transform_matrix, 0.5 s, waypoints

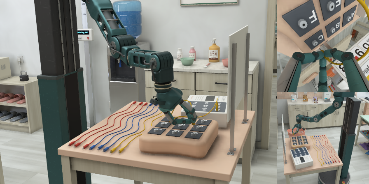R 584 -237 130, 54 39 -74, 60 44 67, 4, tips 0 -6 147, 10 6 150, -11 6 150. Base. Camera 911 -1449 552, -39 89 -24, 92 39 -4
matrix: -0.591 0.599 0.540 0.584 0.806 0.441 0.393 -0.237 -0.003 0.668 -0.744 0.130; gripper: 0.004; thumb: 0.000 -0.006 0.147; index: 0.010 0.006 0.150; middle: -0.011 0.006 0.150
base: 0.000 0.000 0.000

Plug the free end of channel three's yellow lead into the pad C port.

matrix: -0.592 0.599 0.539 0.584 0.806 0.446 0.390 -0.236 -0.006 0.665 -0.746 0.121; gripper: 0.000; index: 0.001 0.000 0.144; middle: 0.000 0.000 0.144
